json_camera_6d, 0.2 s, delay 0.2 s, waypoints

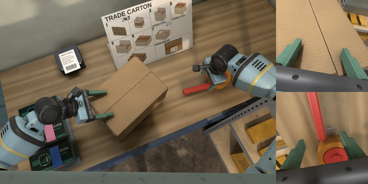R 313 -54 936, 2 34 94, -29 -90 33, 70. L -119 43 778, 81 -8 59, 32 89 -33, 80. Base. Camera 967, -1 -34 -94
{"right": {"position": [0.313, -0.054, 0.936], "rotation": [-0.957, 0.279, -0.085, -0.291, -0.898, 0.330], "gripper": 0.070}, "left": {"position": [-0.119, 0.043, 0.778], "rotation": [0.497, -0.451, -0.741, 0.320, 0.890, -0.326], "gripper": 0.080}, "base": [0.000, 0.000, 0.000]}

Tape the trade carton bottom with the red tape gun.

{"right": {"position": [0.313, -0.040, 0.969], "rotation": [-0.955, 0.281, -0.093, -0.296, -0.896, 0.330], "gripper": 0.042}, "left": {"position": [-0.119, 0.042, 0.780], "rotation": [0.497, -0.451, -0.742, 0.320, 0.890, -0.326], "gripper": 0.080}, "base": [0.000, 0.000, 0.000]}
